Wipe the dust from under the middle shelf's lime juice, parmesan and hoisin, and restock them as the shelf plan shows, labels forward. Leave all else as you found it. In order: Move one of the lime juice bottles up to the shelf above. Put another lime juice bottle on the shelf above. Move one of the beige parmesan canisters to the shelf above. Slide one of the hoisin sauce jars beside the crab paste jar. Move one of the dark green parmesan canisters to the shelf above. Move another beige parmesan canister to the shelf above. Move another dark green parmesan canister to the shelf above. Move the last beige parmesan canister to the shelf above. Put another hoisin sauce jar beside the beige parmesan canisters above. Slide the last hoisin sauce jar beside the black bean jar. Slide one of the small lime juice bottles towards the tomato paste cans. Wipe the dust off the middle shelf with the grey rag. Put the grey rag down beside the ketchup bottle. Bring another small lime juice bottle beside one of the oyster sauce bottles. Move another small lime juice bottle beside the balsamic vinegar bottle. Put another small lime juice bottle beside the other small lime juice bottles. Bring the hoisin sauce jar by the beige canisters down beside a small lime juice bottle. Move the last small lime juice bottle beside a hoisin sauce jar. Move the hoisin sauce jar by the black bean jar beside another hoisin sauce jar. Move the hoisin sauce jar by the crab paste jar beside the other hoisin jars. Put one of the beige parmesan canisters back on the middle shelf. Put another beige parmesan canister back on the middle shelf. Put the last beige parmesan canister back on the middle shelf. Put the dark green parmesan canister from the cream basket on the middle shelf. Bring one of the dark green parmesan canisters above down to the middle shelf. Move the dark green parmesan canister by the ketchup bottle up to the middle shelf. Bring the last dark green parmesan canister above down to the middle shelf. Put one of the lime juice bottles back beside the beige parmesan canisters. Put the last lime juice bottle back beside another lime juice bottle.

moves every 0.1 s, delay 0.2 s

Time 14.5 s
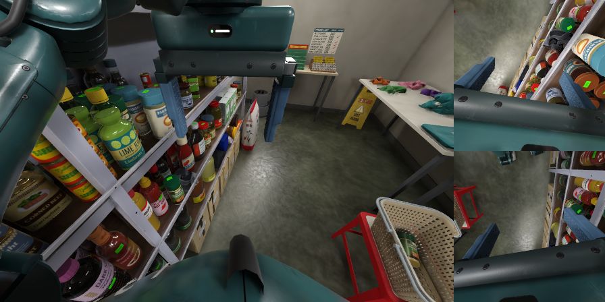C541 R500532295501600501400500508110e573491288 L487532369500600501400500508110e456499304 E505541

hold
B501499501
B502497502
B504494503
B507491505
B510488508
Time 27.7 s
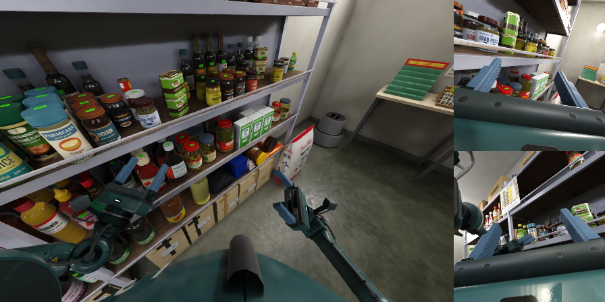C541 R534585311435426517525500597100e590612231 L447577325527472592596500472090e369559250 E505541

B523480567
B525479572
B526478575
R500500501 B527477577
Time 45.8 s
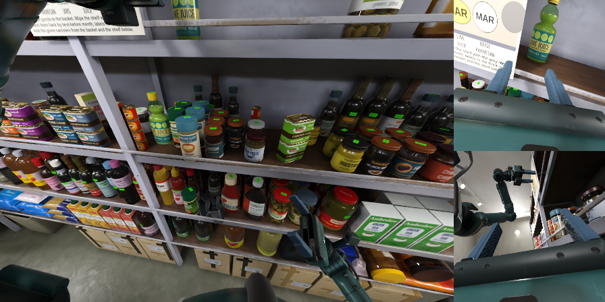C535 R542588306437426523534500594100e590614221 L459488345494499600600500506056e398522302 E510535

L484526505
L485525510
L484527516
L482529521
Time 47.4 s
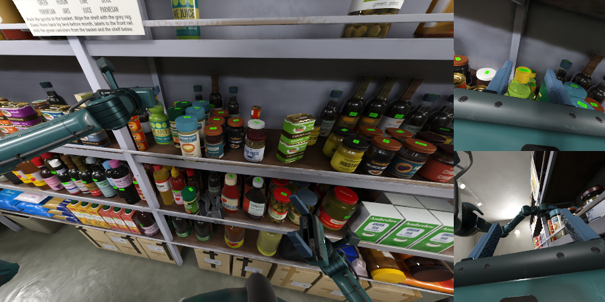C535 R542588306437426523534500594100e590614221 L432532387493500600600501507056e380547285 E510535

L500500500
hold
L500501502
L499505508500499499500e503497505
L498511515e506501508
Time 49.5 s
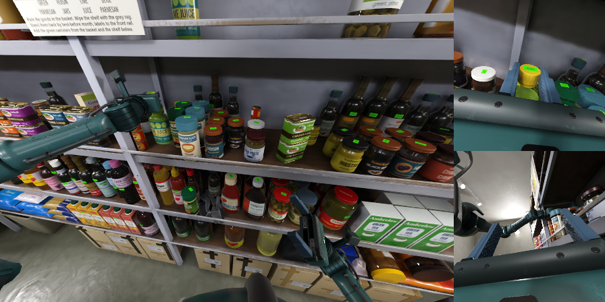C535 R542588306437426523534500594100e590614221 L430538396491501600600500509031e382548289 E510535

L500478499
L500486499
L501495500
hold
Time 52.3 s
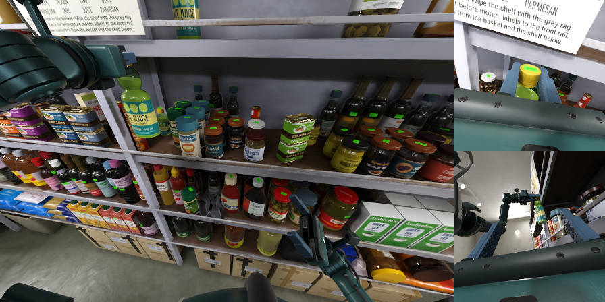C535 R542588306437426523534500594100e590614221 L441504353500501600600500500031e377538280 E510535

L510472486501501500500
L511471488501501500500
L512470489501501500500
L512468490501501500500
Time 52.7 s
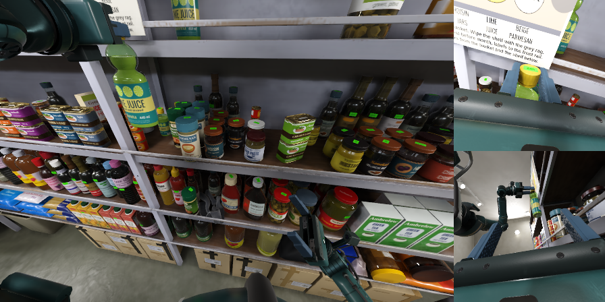C535 R542588306437426523534500594100e590614221 L446490346502500600600500498031e381531286 E510535

L512466490
L513461490501501500500
L515457491501502500500
L517456492
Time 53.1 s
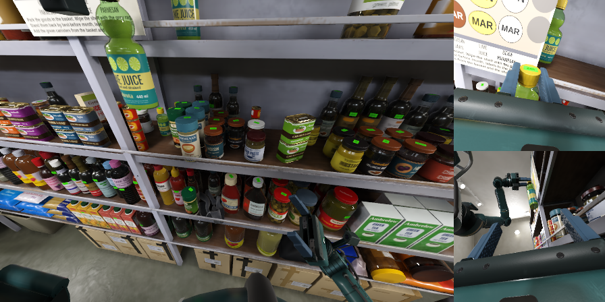C535 R542588306437426523534500594100e589614221 L451477343503500600600500497031e390522294 E510535

L517455494501501500500
L517454496501501500500
L518454498501501500500
L518457501501501500500
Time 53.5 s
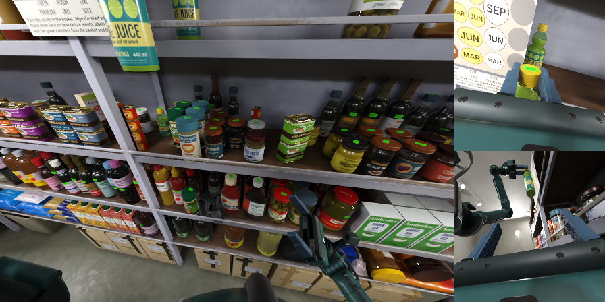C535 R542588306437426523534500594100e589614221 L459455340505501600600500495031e402508298 E510535

L517462505501501500500e524476497
L516470509501502500500e520481497
L516477512
L517483519501501500500
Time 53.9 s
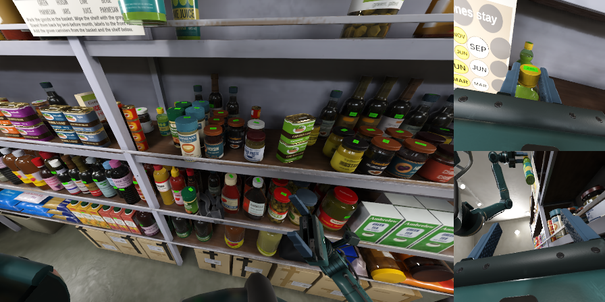C535 R542588306437426523534500594100e589614221 L466441343507501600600500493031e413497297 E510535

L519488526501501500500
L520496531501502500500
L519503533501502500500
L516507531
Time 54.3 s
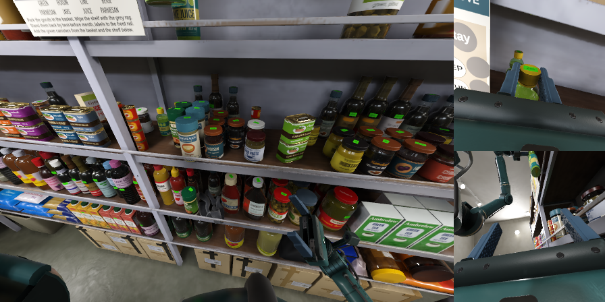C535 R542588306437426523534500594100e589614221 L474436354509501600600500491031e422494299 E510535

L514509526501502500500
L513511525
L514513529500502500500
L515514534500502499500
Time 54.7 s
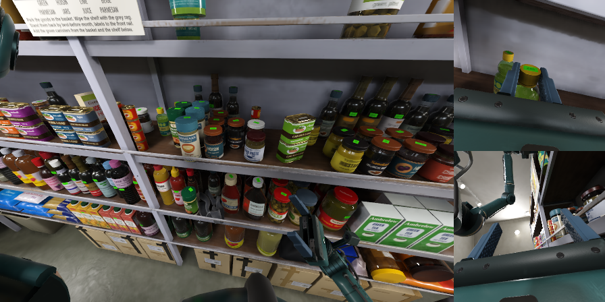C535 R542588306437426523534500594100e589614221 L480440367511500599599500489031e427498304 E510535

L515513537
L513508534501502500500
L511504529
L508502524500501500500
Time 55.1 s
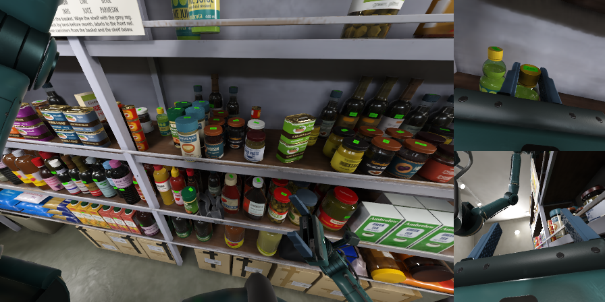C535 R542588306437426523534500594100e589614221 L487446384514500599599500486031e433501308 E510535

L508500521500501500500
L507499521501501500500
L507499521501501500500
L506499519
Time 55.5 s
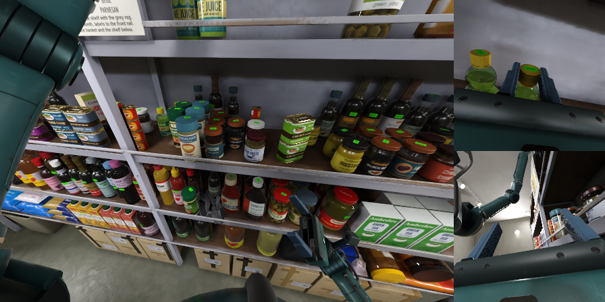C535 R542588306437426523534500594100e589614221 L490447394516500599599500484031e440501309 E510535

L505499515
L503501508
L501504502
L500504500
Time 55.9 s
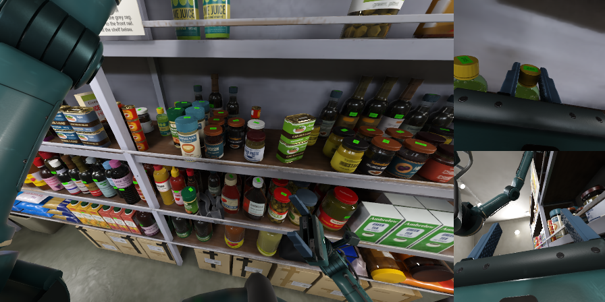C535 R542588306437426523534500594100e589614221 L492448401516500599599500484031e446501309 E510535

L500502500500501499524
hold
hold
hold
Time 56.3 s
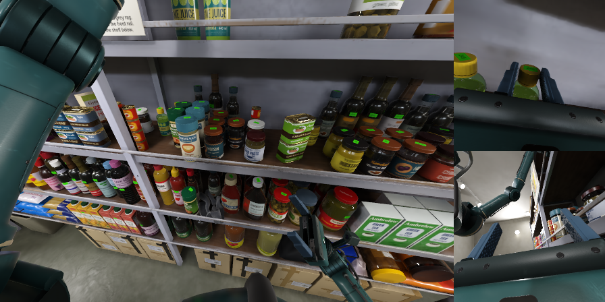C535 R542588306437426523534500594100e589614222 L493449401517500599599500483046e445502310 E510535

hold
hold
hold
hold
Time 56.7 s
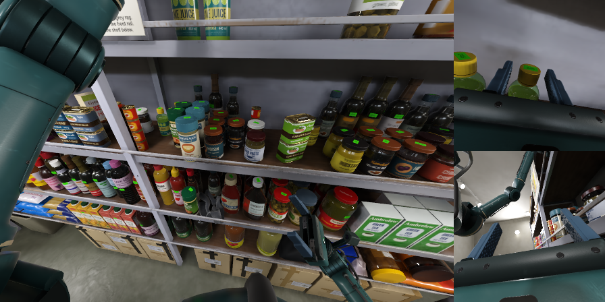C535 R542588306437426523534500594100e589614221 L493449401517500599599500483055e445502310 E510535

hold
hold
hold
L499500501
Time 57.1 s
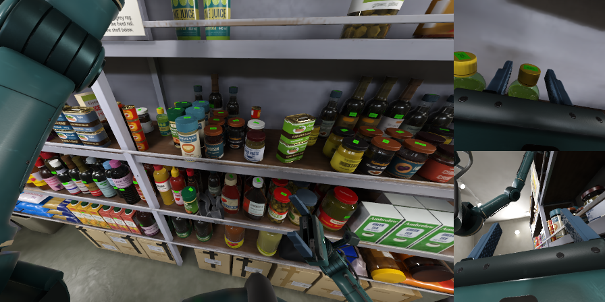C535 R542588306437426523534500594100e589614221 L493449401517500599599500483055e445502310 E510535

hold
L500500500
hold
L500500498
L498500491
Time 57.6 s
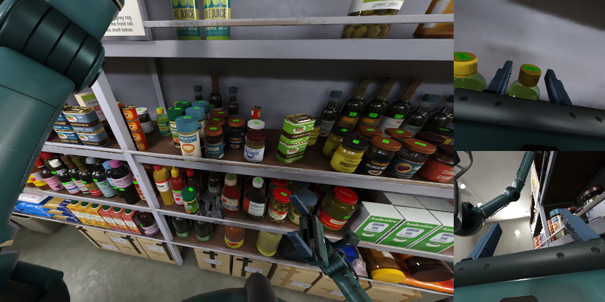C535 R542588306437426523534500594100e589614221 L492449401517500599599500483055e445502310 E510535

L496500482
L494502475
L492506470499500501503
L490513465e468507499
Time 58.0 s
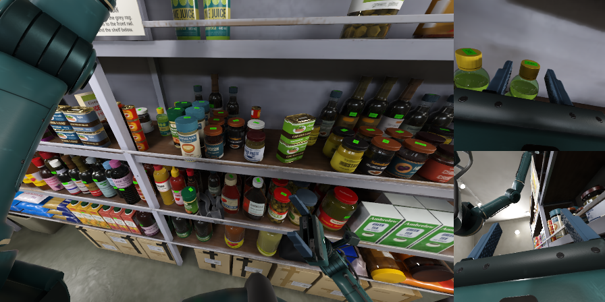C535 R542588306437426523534500594100e589614221 L491450394517500599599500483055e439503310 E510535

L488519460498500500506
L486524458
L486526457497500501504
L486527458
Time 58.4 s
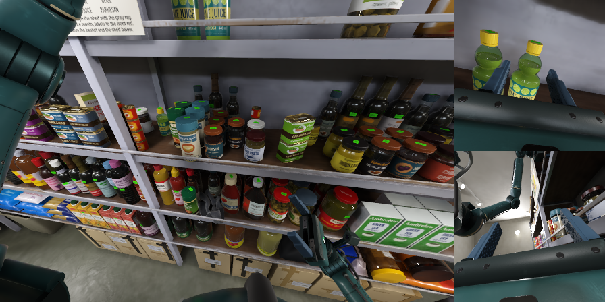C535 R542588306437426523534500594100e590614221 L486457377517501599599500483062e424508310 E510535

L486528459497500501504
L486531461496500501500
L485533463497499501504
L485536467497499500500
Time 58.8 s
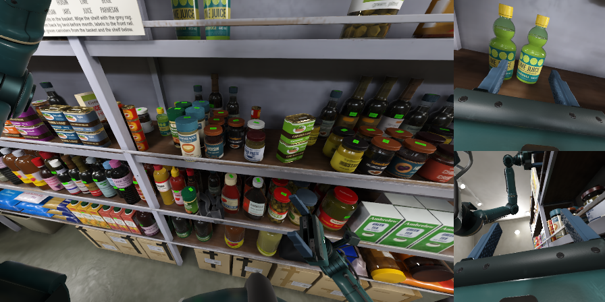C535 R542588306437426523534500594100e590614221 L480469358517505598599500483070e412513307 E510535

L486537472496500500503
L489535481497500501500
L492532489497500501500
L494530495
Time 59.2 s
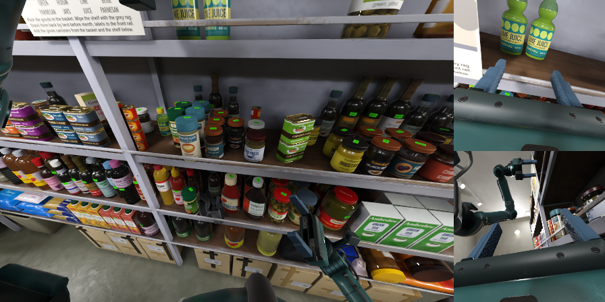C535 R542588306437426523534500594100e590614222 L474485346516508598599500484077e402519304 E510535

L494531499498500500506
L494535503497500500500
L494540508497500501504
L494544513498500501500
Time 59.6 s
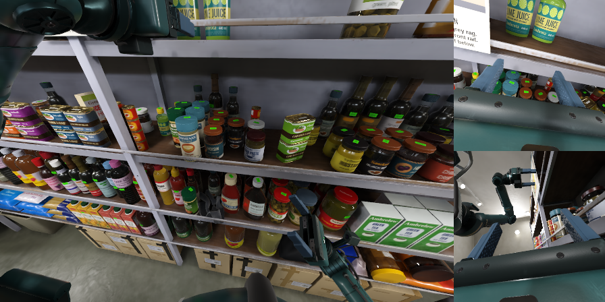C535 R542588306437426523534500594100e590614221 L471499345516511598599500484083e396527302 E510535

L495547516498500500503
L496548518497500500500e486522490
L496548520497500501504
L496546521498500501500
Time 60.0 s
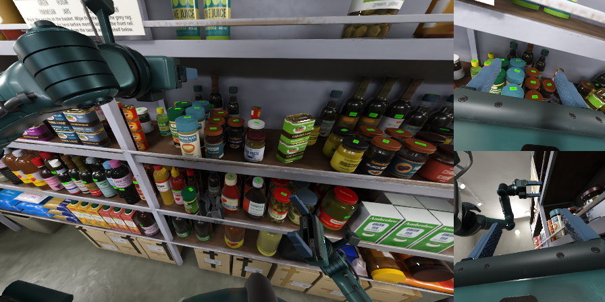C535 R542588306437426523534500594100e590614221 L469520352516515598599500484090e390537298 E510535

L497543521498500500500
L497536518498500500500
L498527513
L499514507499500500500
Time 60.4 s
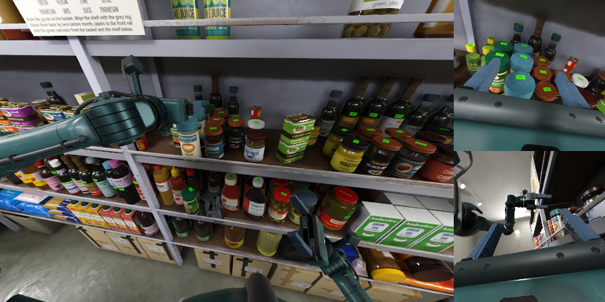C535 R542588306437426523534500594100e590614221 L467540361516518597599501483094e387546295 E510535

L500504502
hold
hold
L500506504
L500513509
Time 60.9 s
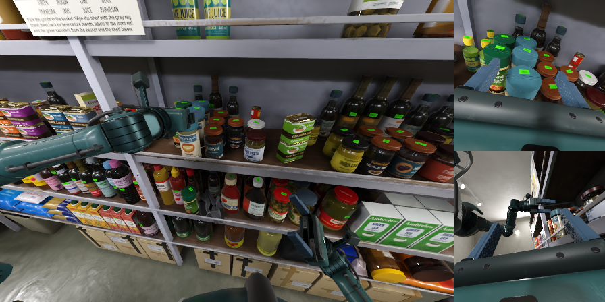C535 R542588306437426523534500594100e589614221 L467542362516519597599500484094e386547294 E510535

L500518512499500500500
L501520512
L501519510499500500500
L500514507
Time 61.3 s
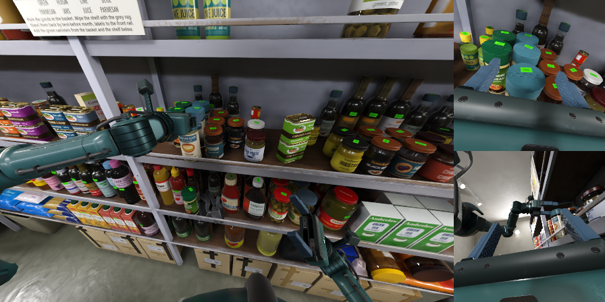C535 R542588306437426523534500594100e590614221 L467548366516520597599500483094e387550295 E510535

L500507504
L500502501
hold
L500500500500500500460
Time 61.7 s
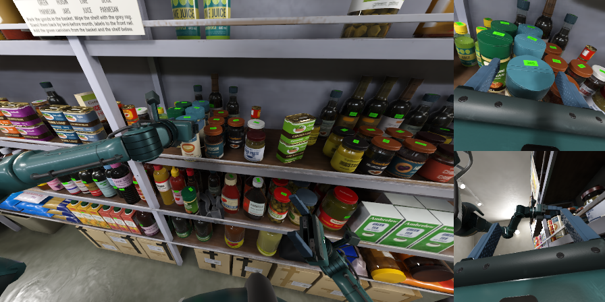C535 R542588306437426523534500594100e589614221 L467553369516520597599500483094e387552295 E510535

L500500500500500500460
L500500500500500500460
L500500500500500500460
L500500500500500500460
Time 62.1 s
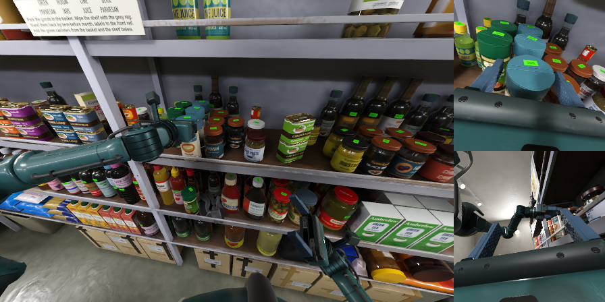C535 R542588306437426523534500594100e589614221 L467553369516520597599500483074e387552295 E510535

L500500500500500500490
L500499500500500500490
L500490500500500500490
L500479500
L500472499500500500500
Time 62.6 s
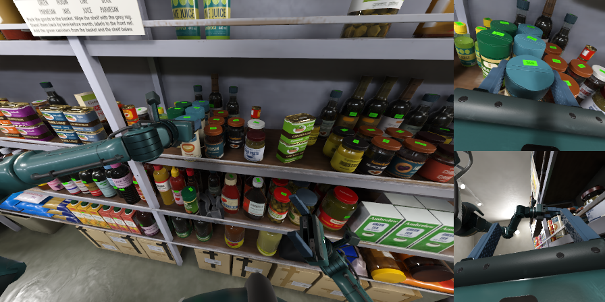C535 R542588306437426523534500594100e589614221 L467553369516521596599500483070e387551295 E510535

L500473499
L500483499
hold
L500499500
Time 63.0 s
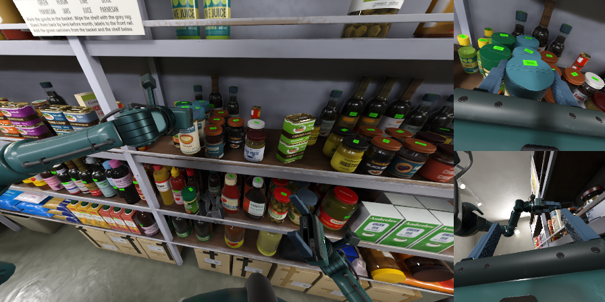C535 R542588306437426523534500594100e589614221 L467542369516521596599500483070e388547296 E510535

hold
L500498499
L503496494
L507493487501501500500
L511490481500503500500
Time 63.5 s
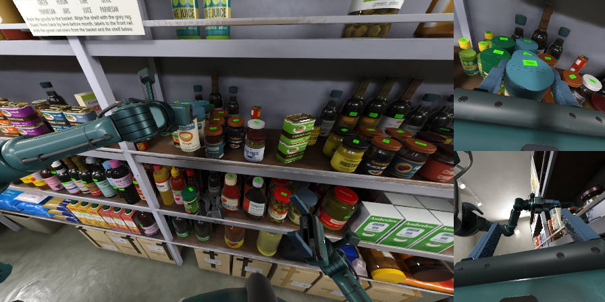C535 R542588306437426523534500594100e590614221 L468541368516521596599500483070e388547297 E510535

L514488479500503500500e504490505
L516487478500503500500
L518487478500503500500
L521485476500504500500
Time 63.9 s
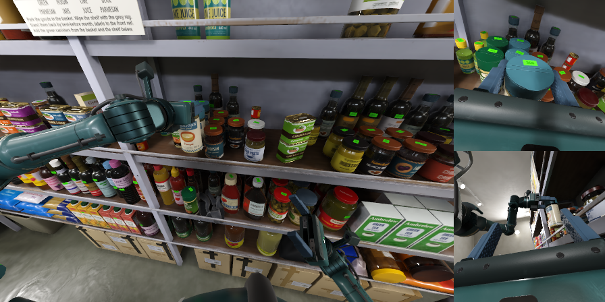C535 R542588306437426523534500594100e590614221 L473538360520521596598500480070e390544299 E510535

L525483474501504500500
L530481471501505500500
L532480468500505500500
L533479467500505500500
